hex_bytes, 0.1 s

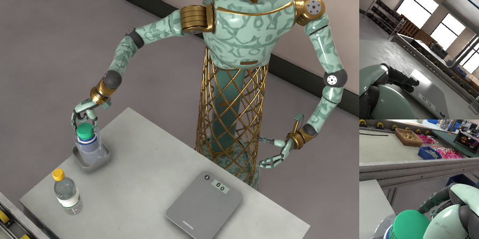R -318 1015 788, -5 91 -40, -99 0 12, 30, tips 14 11 104, 13 69 105, 5 38 52. L 269 1100 754, -99 7 7, 7 -2 100, 81, tips 13 11 103, 17 -89 104, 3 -89 105. Camera 1182, -1 78 63, 100 1 0

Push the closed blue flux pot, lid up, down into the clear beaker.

7D8806863800800800D18800800800800800800800800800800800800800800800000800800800800800800800800800
